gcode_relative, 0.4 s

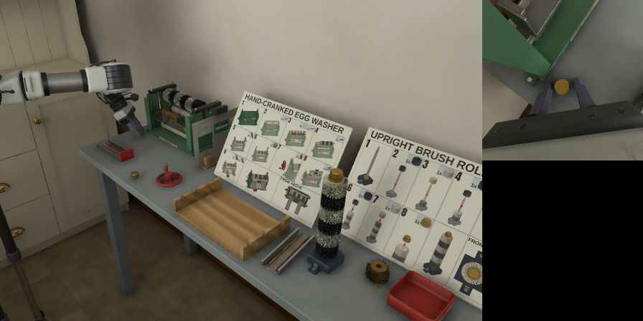R 663 327 796, 46 -17 -87, -32 -95 1, 42. Base. Camera 572 -1267 1529, 27 83 -49, 95 -32 0

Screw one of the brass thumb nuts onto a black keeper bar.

G91 G1 X0.1 Y-0.4 Z-0.3 A0.5 B-0.1 C0.0 S13.4
